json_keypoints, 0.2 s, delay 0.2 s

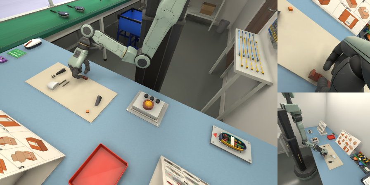R 155 -461 28, 1 0 -100, 88 -48 0, 9, tips 22 36 129, 23 77 131, 8 53 90, -13 48 80. Base. Camera 746 -151 621, -64 6 -76, -4 99 11
{"arm": {"points": [154.8, -461.9, 147.7, 142.6, -454.5, 27.7, 168.4, -468.5, 27.8], "thumb": [22.4, 36.2, 128.8], "index": [23.4, 76.5, 130.5], "middle": [8.2, 52.6, 89.7], "ring": [-13.2, 48.3, 79.7]}, "base": [0.0, 0.0, 0.000]}

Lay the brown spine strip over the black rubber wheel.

{"arm": {"points": [155.0, -462.0, 134.4, 142.8, -455.0, 14.3, 168.6, -469.0, 14.5], "thumb": [22.1, 36.0, 129.4], "index": [23.3, 76.0, 130.7], "middle": [8.2, 52.7, 89.8], "ring": [-13.3, 48.3, 79.6]}, "base": [0.1, 0.0, 0.000]}
